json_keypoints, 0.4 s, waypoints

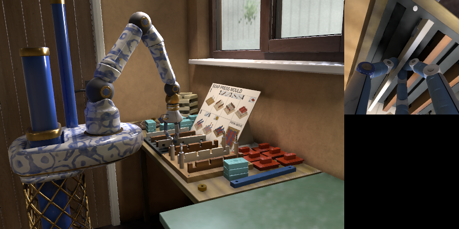R 401 86 36, 0 0 -100, -1 100 0, 3, tips 0 -14 146, 6 4 145, -5 4 146. Base. Camera -78 -1224 468, 33 92 -21, 94 -35 -4
{"arm": {"points": [400.8, 85.6, 156.1, 400.6, 74.2, 36.1, 400.5, 97.2, 36.2], "thumb": [0.0, -14.3, 146.0], "index": [5.8, 4.5, 144.5], "middle": [-5.1, 4.5, 145.6]}, "base": [0.0, 0.0, 0.000]}

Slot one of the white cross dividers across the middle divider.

{"arm": {"points": [405.6, 75.8, 229.5, 399.8, 63.0, 109.4, 412.0, 89.3, 109.5], "thumb": [0.0, 4.4, 135.6], "index": [-13.9, -7.5, 129.6], "middle": [15.3, -9.5, 129.2]}, "base": [-0.1, 0.2, 0.000]}
